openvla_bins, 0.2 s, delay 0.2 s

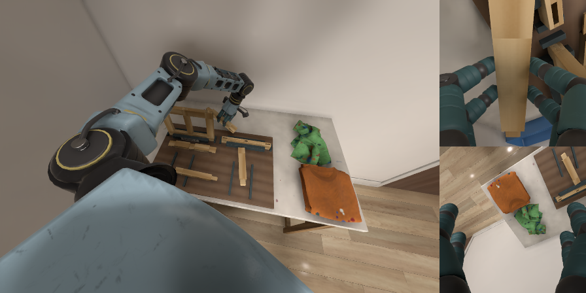R 354 -56 91, 0 56 83, -76 -54 36, 112, tips 19 -66 131, 19 66 131, -19 66 131, -19 -66 131. L 22 -136 770, -33 53 78, -57 55 -61, 27, tips 18 21 130, 19 -22 131, -19 -22 130, -19 21 130. Base. Head 41 56. Camera 661, 0 -56 -83

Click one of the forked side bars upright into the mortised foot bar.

128 128 128 128 128 128 255 128 128 128 128 128 128 128 128 128 128 128 128 133 127 121 123 123 179 27 128 128 128 128 128 128 128 128 128 128 128 128 128 128 128 128 128
